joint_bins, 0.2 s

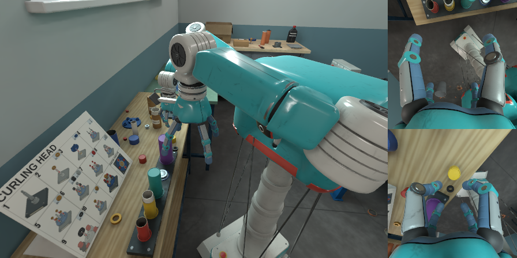R joints 33 108 -56 131 -89 61 84, 277 -452 133, 0 1 -100, -67 75 1, 54, tips 0 -34 123, 33 0 123, 0 33 123, -34 0 123. L joints 106 22 -66 78 -75 100 -10, 417 -23 356, 0 0 -100, -1 -100 0, 126, tips 0 73 123, 73 0 123, 0 -73 123, -73 0 123. Torso joints 528. Base. Camera 619 308 663, -44 -70 -57, -85 52 2

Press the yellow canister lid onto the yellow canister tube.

117 118 120 122 109 117 134 110 128 128 128 128 128 128 128 128 128 128 128 128 128 128 128 129 128 128 128 255 128 128 128 128 128 128 128 128 128 128 128 128 128 128 128 128
